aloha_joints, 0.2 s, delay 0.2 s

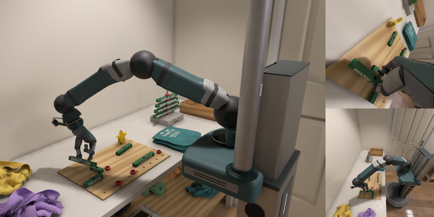R joints -27 57 66 82 118, 540 274 821, -31 44 -85, -21 -90 -39, 7, tips 15 32 124, 16 63 125, 7 45 63. Torso joints 569. Base. Camera -283 837 1371, 57 -75 -33, -80 -61 0
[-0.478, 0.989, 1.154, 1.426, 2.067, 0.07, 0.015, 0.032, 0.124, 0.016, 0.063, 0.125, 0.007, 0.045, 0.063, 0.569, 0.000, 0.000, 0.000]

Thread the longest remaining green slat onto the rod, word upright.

[-0.461, 0.871, 1.338, 1.135, 1.444, 0.00, 0.016, 0.040, 0.122, 0.017, 0.055, 0.122, 0.007, 0.045, 0.063, 0.569, 0.000, 0.000, 0.000]
